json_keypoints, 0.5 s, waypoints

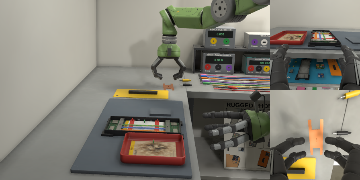R 417 -598 32, 0 1 -100, -100 -4 0, 43, tips 18 -30 131, 18 30 131, -18 30 131, -18 -30 130. L 303 3 27, 99 1 -17, 1 -100 0, 126, tips 18 74 147, 18 -74 147, -18 -74 146, -18 74 147. Base. Camera 428 1026 379, 7 -97 -24, -100 -8 1
{"right": {"points": [416.7, -599.3, 152.2, 449.0, -596.7, 32.3, 385.5, -599.4, 32.0], "thumb": [18.5, -29.6, 130.8], "index": [18.4, 29.9, 130.5], "middle": [-18.4, 29.9, 130.6], "ring": [-18.4, -29.8, 130.4]}, "left": {"points": [184.4, 1.7, 47.6, 303.3, -70.2, 27.0, 302.0, 75.9, 27.6], "thumb": [18.4, 73.6, 147.0], "index": [18.4, -74.1, 146.7], "middle": [-18.4, -73.9, 146.2], "ring": [-18.4, 74.2, 146.6]}, "base": [0.0, 0.0, 0.000]}

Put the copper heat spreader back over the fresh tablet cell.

{"right": {"points": [413.4, -615.9, 124.5, 445.7, -614.4, 4.6, 382.0, -617.3, 4.4], "index": [18.4, 30.6, 130.6], "middle": [-18.4, 30.5, 130.7], "ring": [-18.4, -30.2, 130.4]}, "left": {"points": [184.5, 2.0, 47.4, 303.5, -69.9, 27.0, 302.1, 76.2, 27.3], "index": [18.4, -73.6, 146.9], "middle": [-18.4, -73.6, 146.3], "ring": [-18.4, 73.8, 147.1]}}
